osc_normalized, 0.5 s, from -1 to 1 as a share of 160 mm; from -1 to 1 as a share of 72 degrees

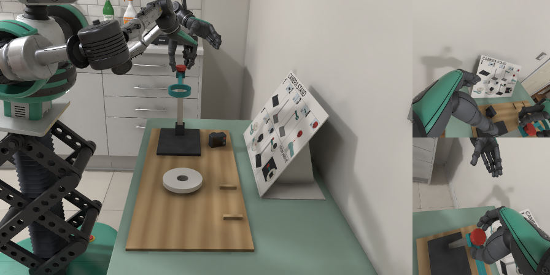R 477 77 279, 0 -1 -100, 70 71 -1, 46, tips 15 16 124, 24 77 126, 6 77 126, -10 40 65, -21 39 58. L 555 264 331, -2 -89 -46, -100 0 5, 96, tips 15 12 123, 21 -106 124, 4 -106 125, -13 -107 122, -28 -104 102. Base. Camera 508 -1166 622, 5 90 -44, 100 -3 5

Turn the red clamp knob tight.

[0.005, -0.002, 0.002, 0.002, -0.003, 0.794, 0.07, 0.005, 0.015, 0.000, 0.000, -0.014, 0.000, 0.000, -0.012, 0.000, 0.000, 0.000, 0.000, -0.002, 0.000, 0.007, 0.000, 0.000, 0.000, 0.000, 0.000, 0.000, -1.00, 0.000, 0.000, 0.000, 0.000, 0.000, 0.000, 0.000, 0.000, 0.000, 0.000, 0.000, 0.000, 0.000, 0.000, 0.000, 0.000, 0.000, 0.000]
